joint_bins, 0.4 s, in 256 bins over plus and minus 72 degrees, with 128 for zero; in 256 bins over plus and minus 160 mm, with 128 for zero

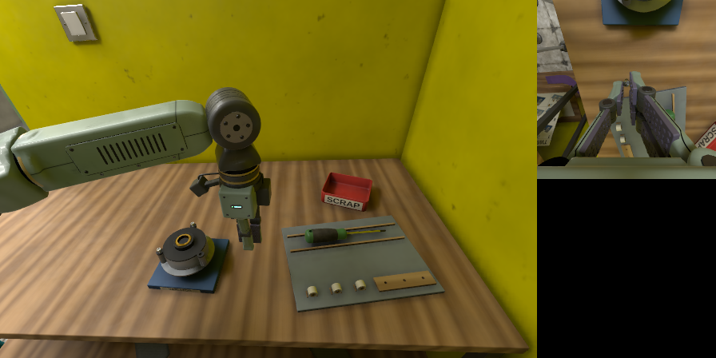R joints -60 111 77 112 66 94 -157, 654 2 130, -1 1 -100, 98 22 0, 7. Torso joints 607. Base. Camera 359 -165 511, 75 30 -58, 33 -94 -6

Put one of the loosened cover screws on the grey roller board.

162 126 136 115 133 126 141 0 129 128 128 128
